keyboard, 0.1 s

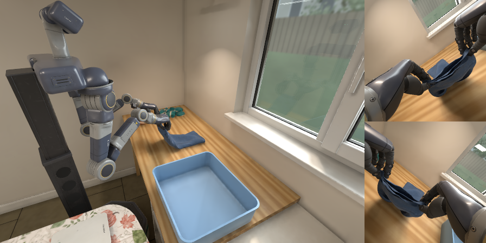R -110 527 931, 19 93 31, 74 -34 58, 1, tips 16 35 125, 22 52 126, 6 50 125, -12 47 122, -28 49 109. L -184 529 1066, 36 93 0, -90 34 -28, 0, tips 14 -38 125, 24 -51 126, 6 -52 127, -12 -47 121, -28 -49 109. Base. Camera 1542, 0 46 89, 100 0 0

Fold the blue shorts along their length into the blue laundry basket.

R> d9 r14 w5 q1 x1 L> d8 r14 w4 l1
